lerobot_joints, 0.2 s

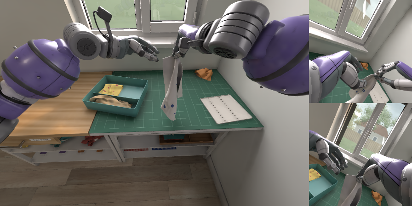R joints 108 44 -68 120 35 -70 70, 584 -59 343, 47 24 -85, 86 12 50, 0, tips 15 43 124, 21 50 126, 4 48 126, -12 47 122. L joints 90 42 -50 106 69 -47 79, 585 17 338, 3 -88 -47, -100 -4 0, 32, tips 15 -23 124, 21 -70 126, 4 -71 125, -13 -71 122. Torso joints 429. Base. Head 2 45. Camera 168 3 514, 71 3 -71, 4 -100 0
{"right_j1.pos": 107.9, "right_j2.pos": 43.9, "right_j3.pos": -67.9, "right_j4.pos": 119.6, "right_j5.pos": 35.4, "right_j6.pos": -69.7, "right_j7.pos": 69.8, "right_grip.pos": 0, "right_thumb_x.pos": 15.0, "right_thumb_y.pos": 42.8, "right_thumb_z.pos": 123.8, "right_index_x.pos": 20.8, "right_index_y.pos": 50.3, "right_index_z.pos": 125.6, "right_middle_x.pos": 4.1, "right_middle_y.pos": 48.1, "right_middle_z.pos": 125.8, "right_ring_x.pos": -12.4, "right_ring_y.pos": 47.0, "right_ring_z.pos": 121.5, "left_j1.pos": 89.8, "left_j2.pos": 42.4, "left_j3.pos": -49.9, "left_j4.pos": 105.6, "left_j5.pos": 68.6, "left_j6.pos": -47.4, "left_j7.pos": 79.3, "left_grip.pos": 33, "left_thumb_x.pos": 14.6, "left_thumb_y.pos": -23.2, "left_thumb_z.pos": 124.4, "left_index_x.pos": 21.2, "left_index_y.pos": -69.9, "left_index_z.pos": 125.8, "left_middle_x.pos": 4.0, "left_middle_y.pos": -70.5, "left_middle_z.pos": 125.1, "left_ring_x.pos": -12.6, "left_ring_y.pos": -71.0, "left_ring_z.pos": 121.8, "t1.pos": 429.1, "forward.pos": 0.0, "left.pos": 0.0, "turn_left.pos": 0.0, "pan.pos": 2.1, "tilt.pos": 44.9}

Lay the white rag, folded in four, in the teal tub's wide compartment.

{"right_j1.pos": 107.9, "right_j2.pos": 43.9, "right_j3.pos": -67.9, "right_j4.pos": 119.6, "right_j5.pos": 35.4, "right_j6.pos": -69.6, "right_j7.pos": 69.8, "right_grip.pos": 0, "right_thumb_x.pos": 17.0, "right_thumb_y.pos": 59.4, "right_thumb_z.pos": 116.6, "right_index_x.pos": 20.2, "right_index_y.pos": 38.6, "right_index_z.pos": 120.6, "right_middle_x.pos": 4.7, "right_middle_y.pos": 41.6, "right_middle_z.pos": 122.1, "right_ring_x.pos": -12.4, "right_ring_y.pos": 46.9, "right_ring_z.pos": 121.5, "left_j1.pos": 89.3, "left_j2.pos": 40.0, "left_j3.pos": -50.8, "left_j4.pos": 105.5, "left_j5.pos": 64.8, "left_j6.pos": -47.3, "left_j7.pos": 81.7, "left_grip.pos": 34, "left_thumb_x.pos": 14.7, "left_thumb_y.pos": -22.9, "left_thumb_z.pos": 124.4, "left_index_x.pos": 21.2, "left_index_y.pos": -70.0, "left_index_z.pos": 125.8, "left_middle_x.pos": 4.0, "left_middle_y.pos": -70.8, "left_middle_z.pos": 125.1, "left_ring_x.pos": -12.5, "left_ring_y.pos": -71.3, "left_ring_z.pos": 121.7, "t1.pos": 429.1, "forward.pos": 0.0, "left.pos": 0.0, "turn_left.pos": 0.0, "pan.pos": 2.0, "tilt.pos": 44.9}
